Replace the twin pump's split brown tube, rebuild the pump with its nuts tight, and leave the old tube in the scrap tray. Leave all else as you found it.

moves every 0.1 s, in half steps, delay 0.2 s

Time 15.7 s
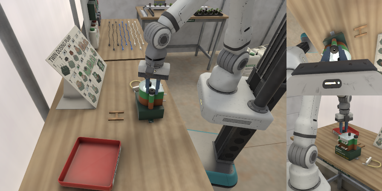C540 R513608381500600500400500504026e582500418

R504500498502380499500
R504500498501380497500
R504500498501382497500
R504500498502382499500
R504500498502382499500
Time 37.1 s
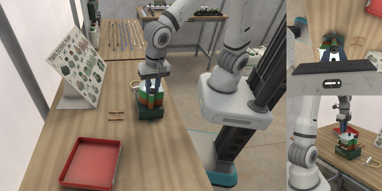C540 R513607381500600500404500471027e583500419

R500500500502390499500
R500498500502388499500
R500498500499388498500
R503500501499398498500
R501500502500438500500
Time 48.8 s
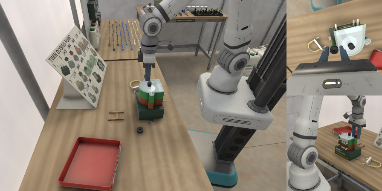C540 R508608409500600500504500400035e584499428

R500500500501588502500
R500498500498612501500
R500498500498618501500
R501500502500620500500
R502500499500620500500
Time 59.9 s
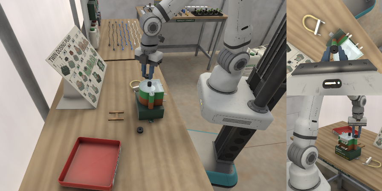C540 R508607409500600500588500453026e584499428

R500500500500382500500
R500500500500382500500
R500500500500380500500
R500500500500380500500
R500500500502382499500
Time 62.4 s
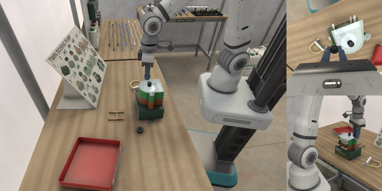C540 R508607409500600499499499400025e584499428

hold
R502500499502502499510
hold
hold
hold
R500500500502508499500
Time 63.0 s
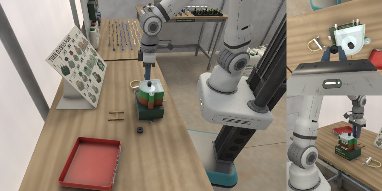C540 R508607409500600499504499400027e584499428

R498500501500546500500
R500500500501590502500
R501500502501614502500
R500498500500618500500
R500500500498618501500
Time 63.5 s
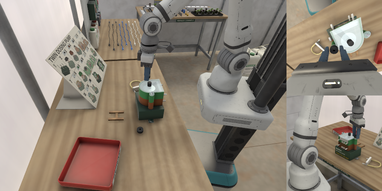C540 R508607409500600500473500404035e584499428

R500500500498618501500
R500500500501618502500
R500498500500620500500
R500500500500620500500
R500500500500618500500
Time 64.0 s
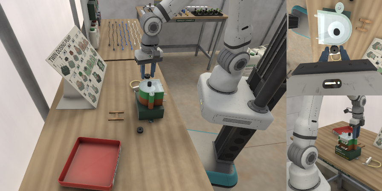C540 R508607409500600500403500474035e584499428

R500500500500618500500
R500500500500618500500
R501498502501618502500
R500498500501618502500
R500500500499618503500
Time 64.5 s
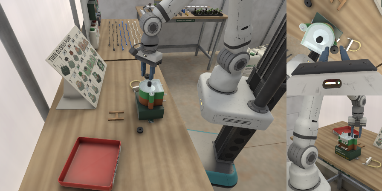C540 R508607409500600500430500571035e584499428

R500500500498620501500
R500500500498620501500
R500500500500618500500
R500500500500618500500
R500500500500618500500
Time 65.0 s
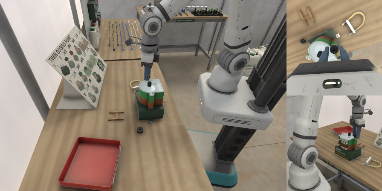C540 R508607409500600500527500596035e584499428

R500500500499618503500
R502500499499618503500
R502498499500618500500
R500500500500620500500
R498500501500620500500
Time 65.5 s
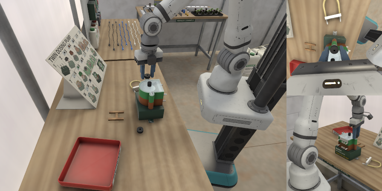C540 R508607409500600500593500535035e584499428

R500500500499610503500
R500498500501572502500
R502500499500530500500
R500500500
hold
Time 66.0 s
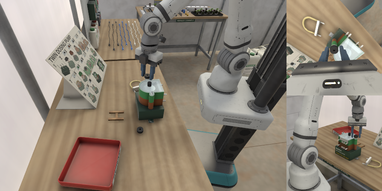C540 R508607409500600500580500440035e584499428

R500498500500498500482
hold
R500500500
hold
hold
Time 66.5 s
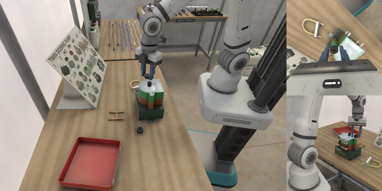C540 R508607409500600500577500436035e584499428

hold
R502500499500492500500
R502500499500454500500
R502500499500412500500
R502500499500388500500
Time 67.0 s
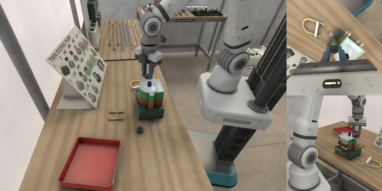C540 R508607409500600500578500438026e584499428

R502500499500382500500
R502500499502380499500
R502500499502380499500
R500500500501380497500
R500500500501382497500
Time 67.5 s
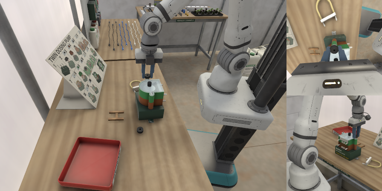C540 R508607409500600500597500524026e584499428

R500500500501382497500
R500500500502382499500
R500500500502380499500
R500500500502380499500
R500500500502382499500
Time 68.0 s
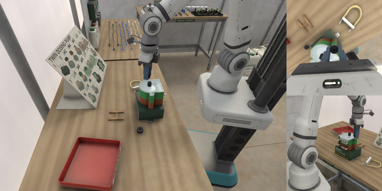C540 R508607409500600500528500596026e584499428

R500500500502382499500
R500500500500382500500
R502500499500380500500
R502500499502380499500
R502500499502382499500
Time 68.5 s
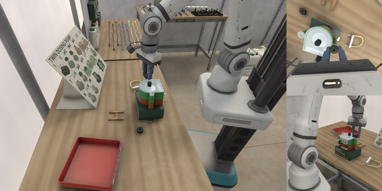C540 R508607409500600500431500572026e584499428

R502500499501382497500
R502500499499382498500
R502500499499382498500
R502500499500380500500
R502500499502380499500
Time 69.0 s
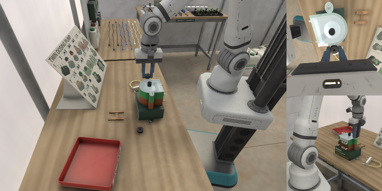C540 R508607409500600500403500476026e584499428

R502500499501382497500
R502500499501382497500
R502500499502388499500
R502500499502428499500
R502500499502470499500
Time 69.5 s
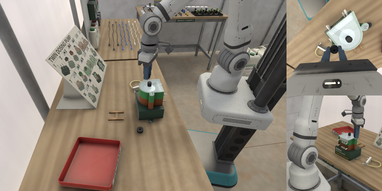C540 R508607409500600500472500404025e584499428

hold
hold
R500500500500500500500
hold
R500500500500500500490
hold
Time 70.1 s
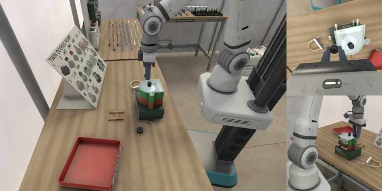C540 R508607409500600499505499400025e584499428

R500500500500500500510
hold
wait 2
R500498500500504500500
R500500500502538499500
R502500499501578502500
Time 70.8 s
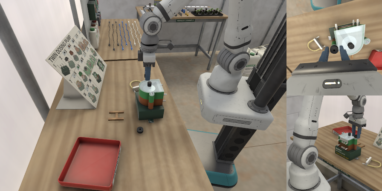C540 R508607409500600499505499400035e584499428

R502500499501604502500
R500498500500610500500
R500500500500612500500
R500502500500612500500
R503500501501610502500
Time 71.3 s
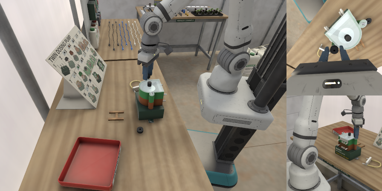C540 R509607409500600500444500417035e584499428

R501500502500610500500
R500500500498610501500
R498500501498612501500
R500498500501612502500
R500498500500612500500
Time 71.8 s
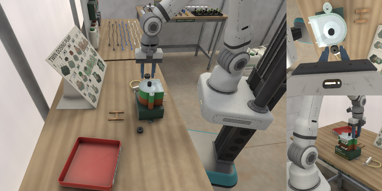C540 R508607409500600500400500501035e584499428

R499500498500610500500
R500500500500610500500
R500500500500610500500
R500500500501612502500
R500500500501612502500
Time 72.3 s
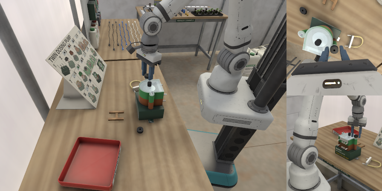C540 R508607409500600500445500584035e584499428

R500500500498610501500
R500500500498610501500
R501498502500608500500
R502500499500576500500
R500500500500534500500
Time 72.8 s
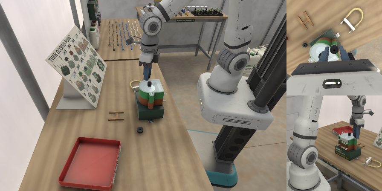C540 R508607409500600500539500592035e584499428

R500500500
hold
R500500500500500500482
hold
hold
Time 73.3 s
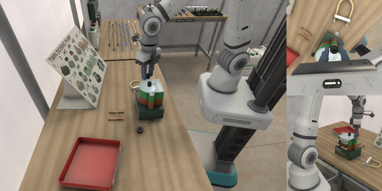C540 R508607409500600500568500574035e584499428

hold
R500498500500496500500
R500498500500464500500
R500498500500424500500
R500498500500398500490
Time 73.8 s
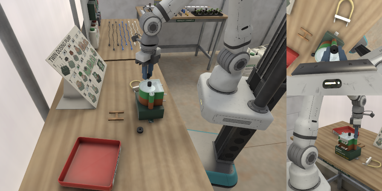C540 R508607409501600500566500575025e584499428

R500498500500390500500
R500496500500388500500
R500496500500388500500
R500496500500388500500
R500496500501390497500
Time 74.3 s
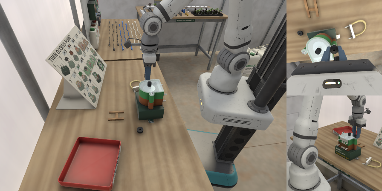C540 R508607409500600500481500598025e584499428

R500496500502390499500
R500496500502388499500
R500494500501388497500
R502494499501388497500
R502494499502390499500
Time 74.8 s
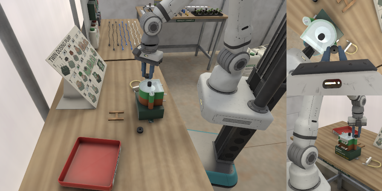C540 R508607409500600500408500539025e584499428

R502494499502390499500
R502494499501388497500
R502494499501388497500
R502492499502388499500
R502492499502390499500
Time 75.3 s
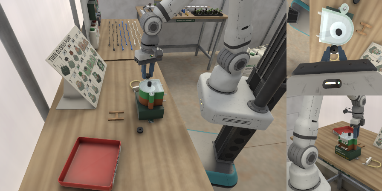C540 R508607409500600500411499454025e584499428

R500498500502390499500
R500500500501392497500
R500500500499424498500
R501500502500466500500
R501500502500492500500
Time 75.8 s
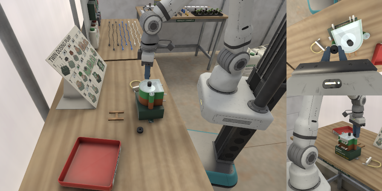C540 R508606409500600500497500400025e584499428

hold
hold
R500488500
R500474500500502500500
R501458506500508500500
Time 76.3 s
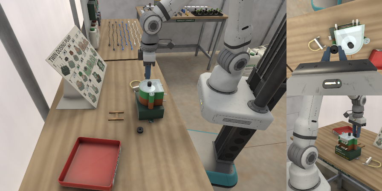C540 R508606409500600500504500400025e584499428

R506454517500520500500
R511474535500550500500
R515500553500582500500
R516526559500604500500
R516538554501612502500
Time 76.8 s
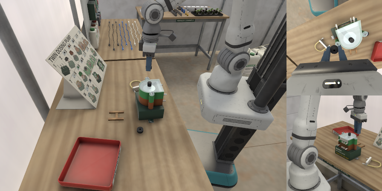C540 R510598414500600500480500402025e590497430

R515546548501614502500
R514550545500616500500
R512556541500616500500
R512558537500616500500
R512560532500616500500
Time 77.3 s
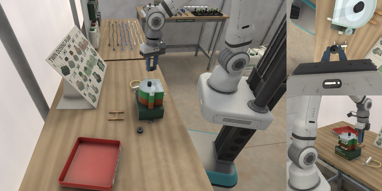C540 R514609427500600499407500464025e590497433

R510562529500616500500
R505564524501616502500
R505566520501614502500
R505568515500614500500
R505568511500610500500
